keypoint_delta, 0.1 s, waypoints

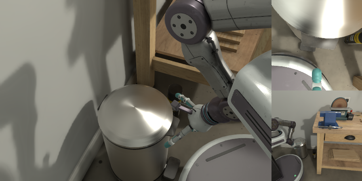R 119 692 420, -40 87 28, 67 7 74, 119, tips 0 -93 106, 80 46 108, -19 11 123. Camera 1086, -3 78 63, 100 4 0

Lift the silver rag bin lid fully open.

R497507503499499499499499499t500499500i502501498m499500500
